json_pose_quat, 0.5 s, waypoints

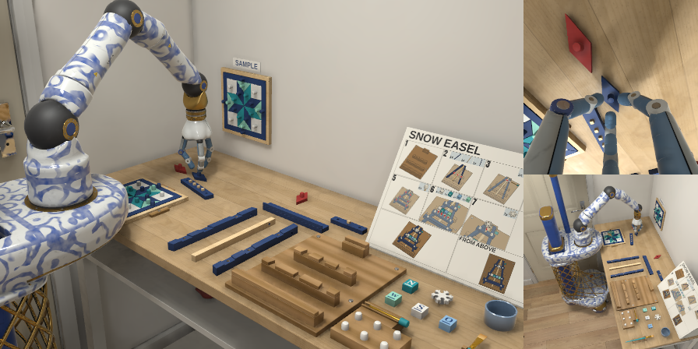R 570 124 42, 0 0 -100, 52 -86 0, 25, tips 0 -20 146, 18 10 146, -18 10 146. Base. Camera -521 -1190 696, 67 64 -37, 69 -72 0
{"arm": {"position": [0.570, 0.124, 0.042], "rotation": [0.001, 0.963, 0.269, 0.001], "gripper": 0.025, "thumb": [0.000, -0.020, 0.146], "index": [0.018, 0.010, 0.146], "middle": [-0.018, 0.010, 0.146]}, "base": [0.000, 0.000, 0.000]}

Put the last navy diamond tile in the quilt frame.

{"arm": {"position": [0.569, 0.123, 0.025], "rotation": [0.001, 0.963, 0.269, 0.002], "gripper": 0.010, "thumb": [0.000, -0.012, 0.146], "index": [0.011, 0.007, 0.146], "middle": [-0.011, 0.007, 0.146]}}
